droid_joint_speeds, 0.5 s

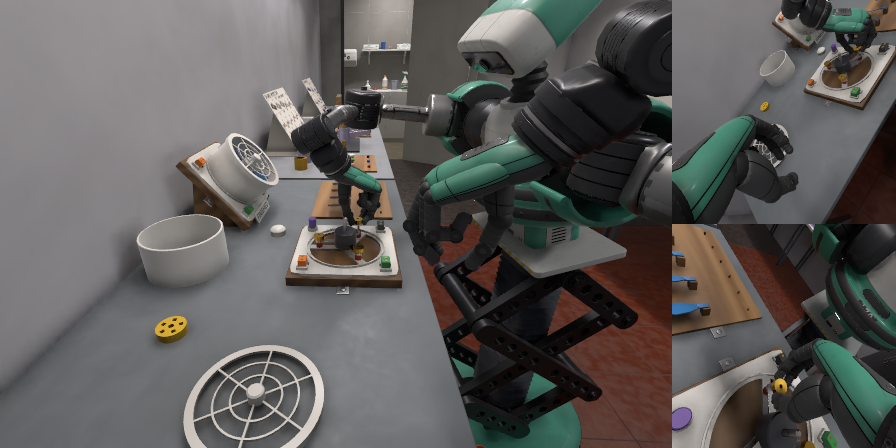R joints 108 13 -94 84 125 -112 -126, 407 -14 923, 0 0 -100, -93 -37 0, 13, tips 15 33 124, 23 63 125, 7 60 125, -10 43 56, -22 42 50. L joints 109 108 -67 125 116 -79 -13, 366 357 1048, 0 -1 -100, -82 58 0, 24, tips 15 -27 124, 24 -67 125, 6 -66 125, -10 -41 66, -21 -39 60. Torso joints 180. Camera 523 656 1237, -9 -90 -43, -99 11 -1

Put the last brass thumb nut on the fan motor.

[0.05, 0.01, -0.07, 0.03, 0.04, 0.05, -0.01, 1.00, 0.000, -0.001, -0.001, 0.000, 0.003, 0.000, 0.000, 0.001, -0.001, 0.000, 0.000, 0.000, 0.000, 0.000, 0.000, 0.00, 0.00, 0.00, 0.00, 0.00, 0.00, 0.00, 0.75, 0.000, 0.000, 0.000, 0.000, 0.000, 0.000, 0.000, 0.000, 0.000, 0.000, 0.000, 0.000, 0.000, 0.000, 0.000, -0.001]
